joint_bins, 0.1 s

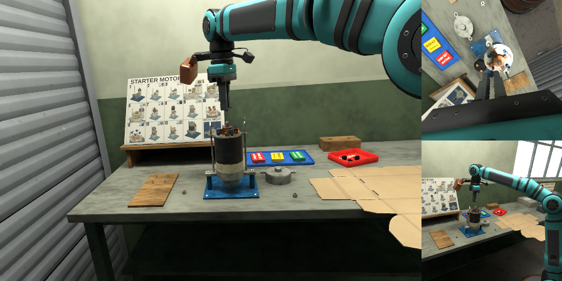R joints -2 10 74 0 96 -42, 750 29 272, 0 0 -100, -70 72 0, 10. Camera 61 352 385, 90 -35 -28, -38 -92 -8

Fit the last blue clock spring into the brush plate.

128 128 131 128 125 129 1
